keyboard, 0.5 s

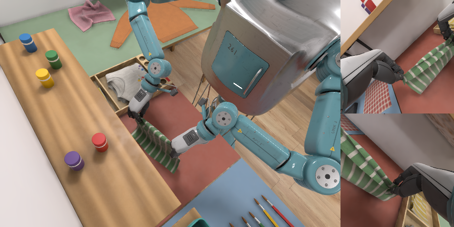R -43 738 419, -1 100 -8, -74 -6 -67, 0, tips 15 38 125, 23 51 126, 2 47 125. L 99 672 259, -7 100 2, 85 5 53, 0, tips 14 -39 124, 23 -51 126, 4 -47 124. Base. Camera 866, 10 85 52, 99 -11 0

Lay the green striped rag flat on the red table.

R> d24 f22 w19 i1 l1 L> d34 f33 w26 i1 l2
